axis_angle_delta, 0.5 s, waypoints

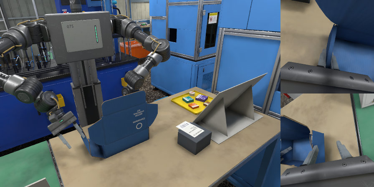R 574 -188 109, 45 36 -82, 22 -93 -29, 59. L 545 148 28, 49 4 -87, 8 -100 0, 9. Base. Camera 1286 -211 633, -81 39 -43, 45 89 -4

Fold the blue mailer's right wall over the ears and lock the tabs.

right position: -0.3 8.4 -0.5; rotation: -0.41 0.90 -0.18 0.3; gripper: 6.0
left position: 0.2 0.0 -1.1; rotation: 0.07 -0.92 -0.39 2.7; gripper: 0.0
base: 0.0 0.0 0.0
